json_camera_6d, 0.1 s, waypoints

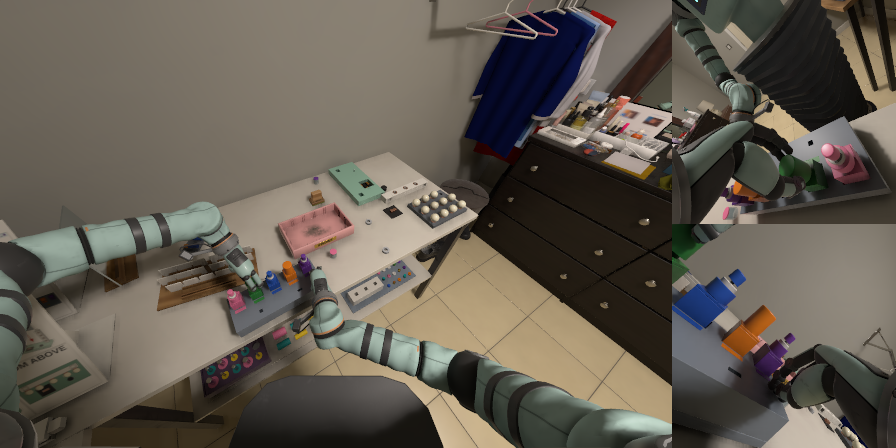R -60 164 689, -10 14 99, -14 -98 12, 0, tips 13 42 102, 22 40 103, 4 36 100. L -236 160 613, -1 68 74, -83 -41 37, 30, tips 13 -18 104, 20 -61 105, 6 -61 105. Base. Head 0 45. Camera 671, 0 -68 -74
{"right": {"position": [-0.060, 0.164, 0.689], "rotation": [-0.985, 0.123, -0.118, -0.138, -0.983, 0.123], "gripper": 0.000, "thumb": [0.013, 0.042, 0.102], "index": [0.022, 0.040, 0.103], "middle": [0.004, 0.036, 0.100]}, "left": {"position": [-0.236, 0.160, 0.613], "rotation": [-0.557, 0.608, -0.566, -0.831, -0.415, 0.371], "gripper": 0.030, "thumb": [0.013, -0.018, 0.104], "index": [0.020, -0.061, 0.105], "middle": [0.006, -0.061, 0.105]}, "base": [0.000, 0.000, 0.000], "head": [0.001, 0.786]}

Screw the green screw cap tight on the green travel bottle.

{"right": {"position": [-0.058, 0.166, 0.692], "rotation": [-0.985, 0.126, -0.116, -0.141, -0.981, 0.131], "gripper": 0.000, "thumb": [0.007, 0.036, 0.104], "index": [0.024, 0.039, 0.103], "middle": [0.003, 0.040, 0.103]}, "left": {"position": [-0.237, 0.160, 0.614], "rotation": [0.196, 0.718, -0.668, -0.981, 0.141, -0.136], "gripper": 0.029, "thumb": [0.013, -0.019, 0.104], "index": [0.020, -0.061, 0.105], "middle": [0.006, -0.061, 0.105]}, "base": [0.000, 0.000, 0.000], "head": [0.009, 0.787]}
